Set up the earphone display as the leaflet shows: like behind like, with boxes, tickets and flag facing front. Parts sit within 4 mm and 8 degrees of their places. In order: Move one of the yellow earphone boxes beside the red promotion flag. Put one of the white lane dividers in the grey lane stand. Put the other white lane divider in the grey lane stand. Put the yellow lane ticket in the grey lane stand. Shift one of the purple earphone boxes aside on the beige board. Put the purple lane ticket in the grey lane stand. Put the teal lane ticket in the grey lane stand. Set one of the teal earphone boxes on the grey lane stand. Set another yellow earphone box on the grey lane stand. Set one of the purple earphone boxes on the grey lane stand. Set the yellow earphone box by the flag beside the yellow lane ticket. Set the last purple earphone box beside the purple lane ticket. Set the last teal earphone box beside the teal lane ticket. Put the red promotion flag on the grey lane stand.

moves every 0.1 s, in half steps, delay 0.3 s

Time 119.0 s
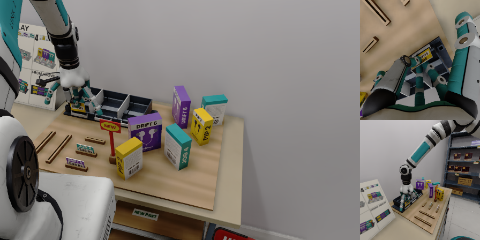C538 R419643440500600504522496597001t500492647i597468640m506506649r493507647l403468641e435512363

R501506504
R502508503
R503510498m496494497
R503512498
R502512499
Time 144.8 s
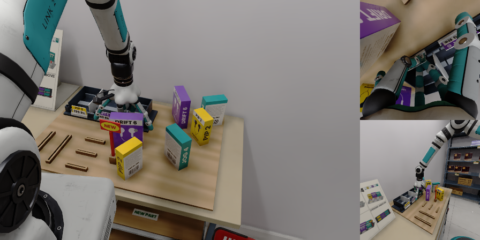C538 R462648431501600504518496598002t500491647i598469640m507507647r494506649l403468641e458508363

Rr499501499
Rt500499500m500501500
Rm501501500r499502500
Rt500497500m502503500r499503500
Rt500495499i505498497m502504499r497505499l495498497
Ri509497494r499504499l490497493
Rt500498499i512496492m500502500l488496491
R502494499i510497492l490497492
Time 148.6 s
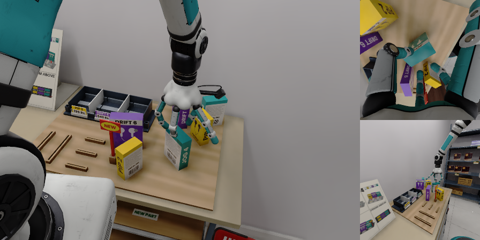C538 R507622394500600500419500441054t500465646i612464630m521528646r479528647l387463629e478482335

R500520497t500505500m497496500r503496500
R499510496
Rt500505500m497496500r503496500
Rt500505500m497496500r503496500
Rt500505500m497496500r503496500
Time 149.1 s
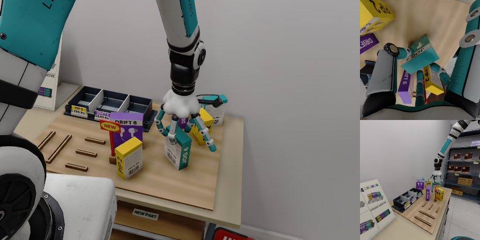C538 R507630394500600500419500441049t500468647i612464630m519526647r481527647l387463629e480486339

Rt500505500m497496500r503496500
Rt500499500m499500500r502498500
Rt500513494i498501502m494491495r507490495l502501501
Rt500525485i495502505m487482488r513482488l504502504
Rt500534477i494502505m483475482r517475481l506502505
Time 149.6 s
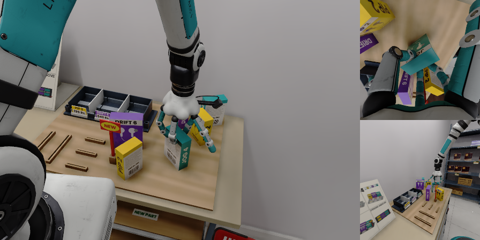C538 R507630394500600500419500442039t500473647i612464630m516522647r484522647l387463629e480485339

R500494500t500532478i494502505m486476484r514476483l506502505
R500478500500502500500i494502505m489476485r511476484l506502505
R498456504500506500500i494502505r510476485l506502505
R488430517500522500500i494502504m491476485l506502504
R477412536500542500500i495501503r509476486l506502504
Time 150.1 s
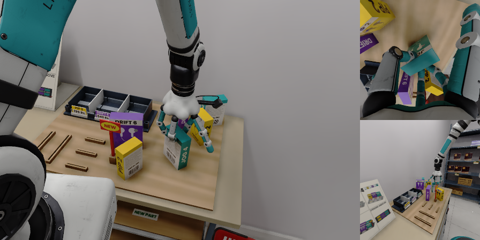C538 R507628394500600500419500442030t500476645i605466636m511520644r489520645l394466635e479485338

R467412554500564500500i497501502m491476486l505502504
R458422566500578500500i495501503m491476486r508475486l507502504
R455436572500582500500i495502503m492476486l505501503
R455446572500584500500i496501502l501500500
R456456570501584502500i497501501m493475486r508475485l501501501
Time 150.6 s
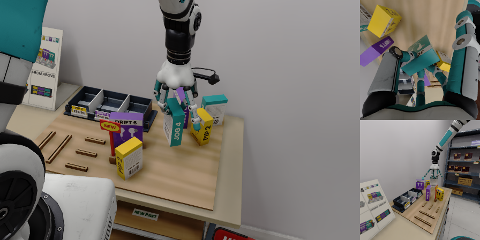C538 R500608405500600500401500483029t500476645i598468641m511519644r489519645l402468641e472479333

R456462570501584502500i497501501r507475485l502501501
R456470570501584502500t500531479i497501502m493476486
R456476570500584500500i496501502m494476486r506475486l501500500
R456482570500584500500l501500500
R456486570501584502500i499501500l502500501
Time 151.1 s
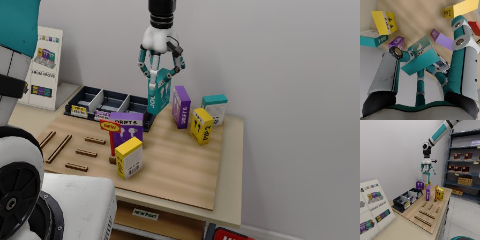C538 R488597425500600500418500558029t500476645i592470644m511519644r489519645l407470644e466482340

R458496569503584500500i499500500m495476487r506475486l503501501
R458506569503584500500
R461526567501580502500
R465544558501570502500m495476487r504475486l501500500
R476560537500548500500
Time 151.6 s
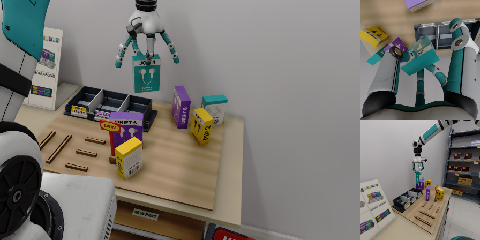C538 R476595445500600500483500599029t500476645i589471645m511518644r489518645l410471645e462492351

R488564517502524499500
R498552504503508500500m497476487r504475487
R502534499
R503518498
R500510497r503475487
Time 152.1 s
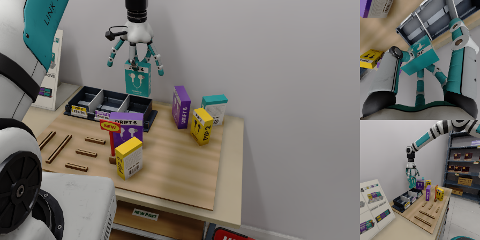C538 R470610454501600500521500598029t500476645i589471645m511518644r489518645l411471645e460505361

hold
Rm498476488r502475487
hold
hold
hold
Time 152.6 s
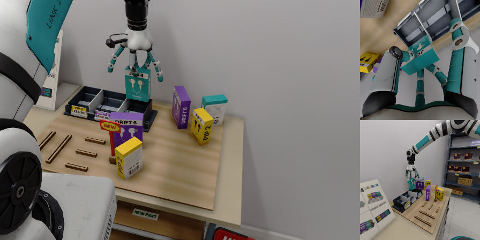C538 R470613454500600500520500598029t500476645i589471645m512518644r488518645l411471645e461507362

Rm499475488r501475487
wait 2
R502504499496500501500
R501512502491500502500m500475488r500475488
R501526502
R502536499
R502540496
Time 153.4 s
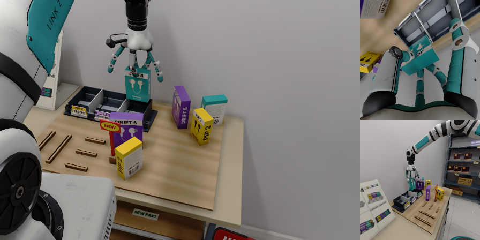C538 R470614454500600497520503598028t500476645i589471645m512518644r488518645l411471645e461510363

R503538498m501475488r499475487
R502534499
R502528499
R500522497
R502516496t500532478m502476488r498475488
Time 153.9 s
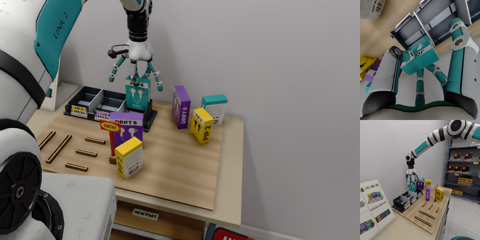C538 R470625455499600496520504598028t500476645i589471645m512518644r488517645l411471645e461515366

hold
R502500499
hold
hold
R500500497t500525485m499482492r501482492
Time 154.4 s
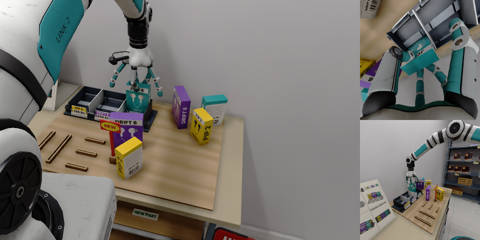C538 R470628455499600496520504598028t500476645i589471645m512517644r488517645l411471645e461518367

Rt500509496m500494498r500494498
Rt500499500m501500500r499500500
Rm501500500r499500500
Rm501501500r499501500
Rt500501499m501501500
Rt500499499i502500499m503502500r497502500l498500499
Rm503502500r497502500
Rt500499500m503502500
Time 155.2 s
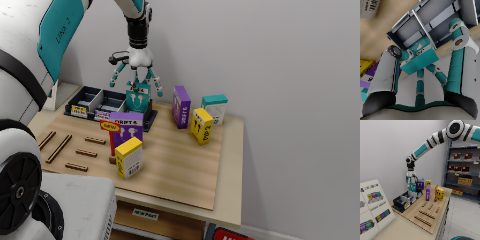C538 R470628455499600496520504598033t500473646i589471645m512520645r487519645l411471645e461518367

Rm501501500r499501500
R500492497t500498500m501501500r499501500
R503472498t500494501i510496494m504505501r496505501l490497495
R509450495500494500500t500494501i513496492m504506501r496506501l487496493
R528440483503472500500t500495501i513496492m504505501r496505501l484495490
R546444471504450502500t500498501i511497493m502503501r498503501l488496491
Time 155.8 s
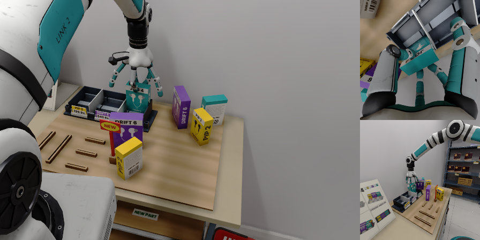C538 R470628455499600496520504598039t500470645i591471644m516522645r484522645l409471644e461516367

R565454459505432503500i508497494l491497492
R572466453505422503500i507497494m501501501r499501500l494498495
R574476455505420503500i505498496
R569484458506424501500l498499498
R566488458504426499500
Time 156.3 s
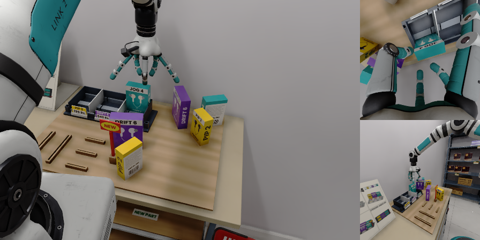C538 R481615448499600500480500598053t500465647i608465633m520528646r480527647l391465632e467503358

R565490456506426498500
R563494458507428499500i502500498
R565496459507428499500l498499498
R565500459506428498500
R563502460508430497500
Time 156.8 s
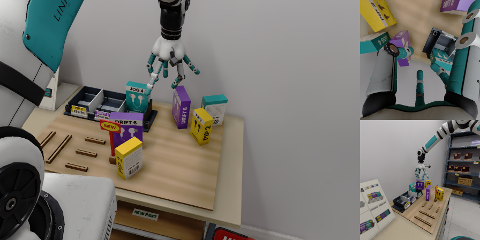C538 R499611437497600504421495561054t500465647i611464631m520528647r480528646l391464632e475495351

R562506459506430495500l496499496
R562510459506430495500i503499497
R560516460508432497500
R557522463508436497500
R545530470506448495500i502499498
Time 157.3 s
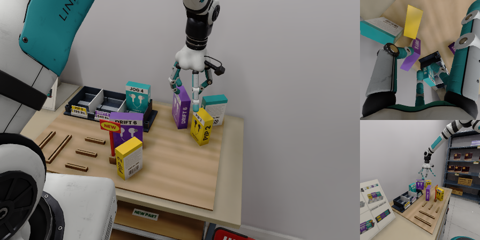C538 R516612427495600507400495499054t500465647i611464631m520528647r480528646l391464632e483493345

R531536478505464496500
R516530488503480498500
R505518493
R500506497
hold
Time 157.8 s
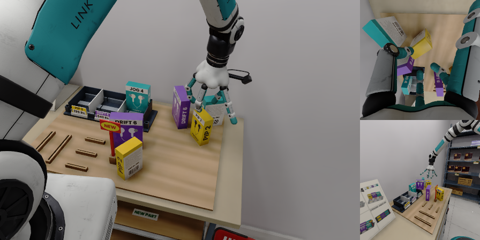C538 R528620419494599510411499454054t500465647i613463629m520528647r480528646l390464632e490496344

R499498498
Ri499500500
hold
hold
Ri504499497
R498498497i504499496
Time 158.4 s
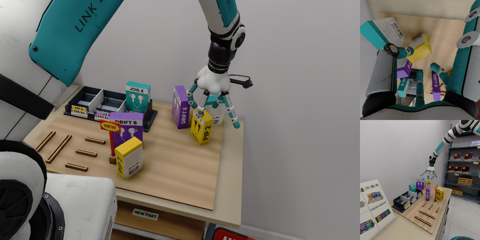C538 R529622419494599511412500453054t500465647i612464630m520528647r480528646l390464632e490496345

hold
Ri501500499
hold
R499498498
R499506498
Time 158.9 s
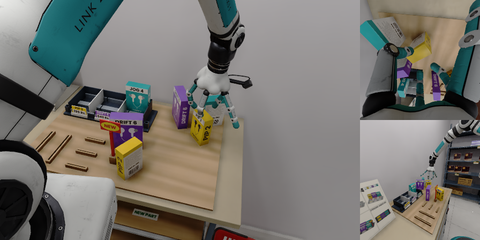C538 R529622419494599511412500453054t500465647i613464629m520528647r480528646l390464632e490496345

R500524500
R500538500
R500540500
R499534498t500504500m498497500r501498501
R499522498t500506500m497496500r503497501
R499510498t500506500m497495500r503496500
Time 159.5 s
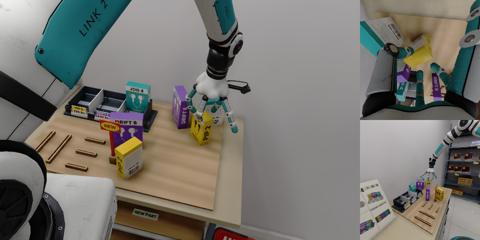C538 R529630420494599510412500453054t500465647i613464629m520528647r480528646l390464632e491500347

Rt500506500m497495500r504495500
Rt500506500m497495500r504495500
Rt500506500m496496500r503495500
Rt500501499m499499499r502497499
Rt500513494i498500502m493491495r506491495l498499498
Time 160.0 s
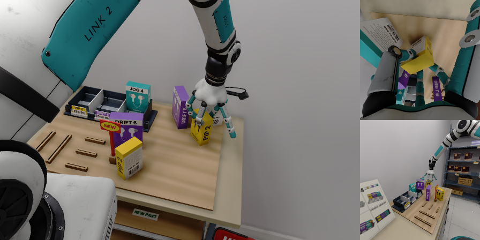C538 R529632420494599511412500453040t500473647i613464629m517523647r483523647l390464632e492502348

Rt500525485i494502505m488481488r513482488l501500501
Rt500535476m483475482r518475481l504501503
Rt500533477i494502505m485475483r515475483l506502505
R500488497i494502505m487475484r512475484l506502505
R500466497i494502505m489475484r509475485l506502505
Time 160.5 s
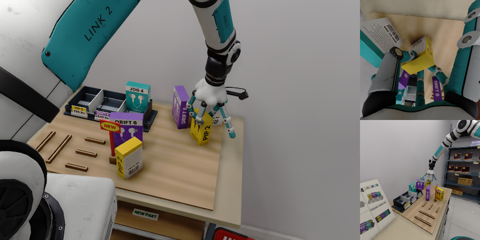C538 R529632420494599511412500453032t500476646i608465633m512521645r489521645l392465634e492502348

R499434498i494502504m490475484
R499402498i494502504r509475485
R499384498i493502504m491474484r509475485
R499382498i493502504r508475485
R490398503498498501500
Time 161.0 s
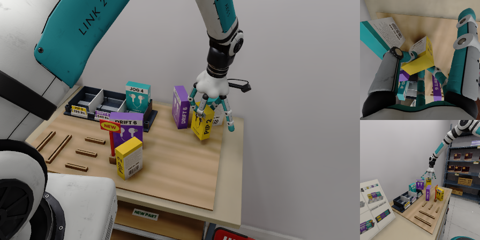C538 R529620420494599511412500453030t500476646i600468639m511520645r490520645l400467640e489495344

R469422512498492501500i495502503m492474484r507475485
R439444523500484500500
R406458536499478498500i496501502m493474485r507475486
R385470545499474498500
R376480549500470500500r506475486
